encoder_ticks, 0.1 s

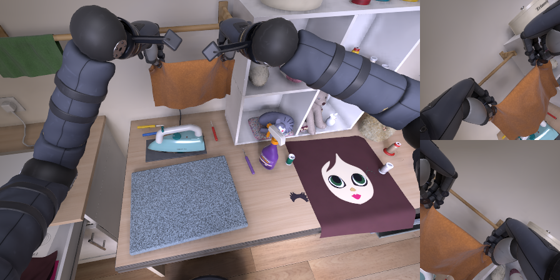R joints 82 32 -70 107 31 -66 60, 646 -35 1285, 51 16 -85, 81 25 53, 0, tips 15 40 123, 21 51 126, 3 49 124, -12 46 120, -27 49 109. L joints 56 21 -29 114 20 -96 32, 615 131 1286, 41 -4 -91, -91 9 -41, 0, tips 17 -39 124, 22 -50 126, 3 -46 124, -12 -47 121, -27 -48 109. Torso joints 839. Base. Head 0 50. Camera 132 0 1546, 64 0 -77, 0 -100 0
2984,2415,1251,3263,2398,1295,2725,0,15,40,123,21,51,126,3,49,124,-12,46,120,-27,49,109,2688,2284,1719,3349,2270,955,2414,0,17,-39,124,22,-50,126,3,-46,124,-12,-47,121,-27,-48,109,839,0,0,2048,2047,2615

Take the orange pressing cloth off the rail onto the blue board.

2987,2420,1253,3281,2398,1281,2731,0,19,63,112,19,33,118,4,43,121,-12,46,120,-27,50,109,2688,2286,1720,3368,2271,941,2418,0,19,-64,112,19,-32,117,5,-40,121,-12,-47,121,-27,-48,109,839,-32,0,2048,2047,2615
